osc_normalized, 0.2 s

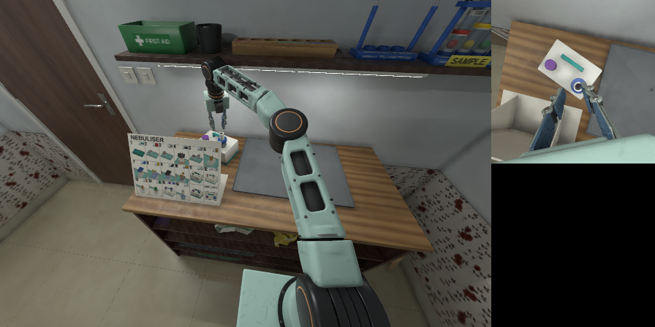R 670 371 239, 24 13 -96, 46 -89 0, 38. Base. Camera 0 145 689, 69 9 -72, 13 -99 0

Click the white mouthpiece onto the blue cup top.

[-0.117, 0.129, 0.160, -0.011, -0.001, 0.001, -0.07, 0.000, 0.000, 0.000]
